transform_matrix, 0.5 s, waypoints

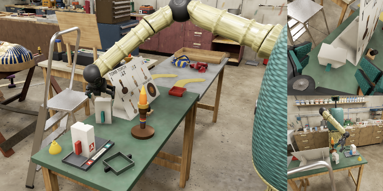R 936 -220 185, 26 -63 -73, -92 -39 0, 110. Camera 218 790 733, 39 -82 -41, -90 -43 1
matrix: 0.287 -0.922 0.262 0.936 -0.676 -0.388 -0.626 -0.220 0.679 0.002 -0.734 0.185; gripper: 0.110

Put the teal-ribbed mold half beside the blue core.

matrix: 0.287 -0.921 0.262 0.950 -0.677 -0.389 -0.626 -0.248 0.678 0.002 -0.735 0.119
